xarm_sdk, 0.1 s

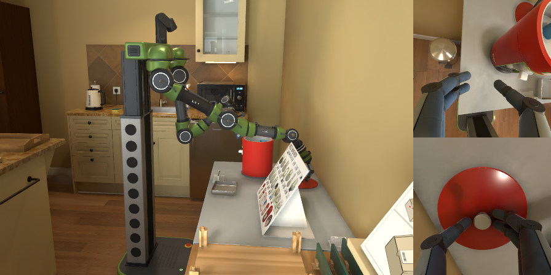R 800 -126 32, 0 -1 -100, -99 17 0, 38, tips 0 -28 146, 12 27 147, -12 27 147. L 463 181 183, 36 -25 -90, -4 -97 25, 41, tips 0 29 145, 12 -28 147, -12 -29 146. Base. Camera 485 -1899 656, -10 97 -23, 99 11 1
right.set_servo_cartesian([800.4, -125.7, 31.8, -179.8, -0.4, -99.8])
right.set_gripper_position(255)
right.move_thumb(0.0, -28.1, 145.9)
right.move_index(11.5, 26.6, 147.0)
right.move_middle(-11.5, 26.9, 147.0)
left.set_servo_cartesian([463.4, 180.6, 182.7, 164.2, -21.2, 3.4])
left.set_gripper_position(274)
left.move_thumb(0.0, 29.5, 145.4)
left.move_index(11.5, -28.0, 146.9)
left.move_middle(-11.5, -28.5, 146.4)
base.move(0.0, 0.0, 0.0)

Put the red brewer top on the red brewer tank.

right.set_servo_cartesian([800.4, -125.7, 31.6, -179.8, -0.4, -99.8])
right.set_gripper_position(188)
right.move_thumb(0.0, -22.1, 145.9)
right.move_index(11.5, 21.0, 147.0)
right.move_middle(-11.5, 20.9, 147.0)
left.set_servo_cartesian([463.5, 180.6, 182.5, 164.2, -21.2, 3.4])
left.set_gripper_position(275)
left.move_thumb(0.0, 29.6, 145.3)
left.move_index(11.5, -27.9, 146.9)
left.move_middle(-11.5, -28.2, 146.3)
base.move(0.0, -0.1, 0.0)
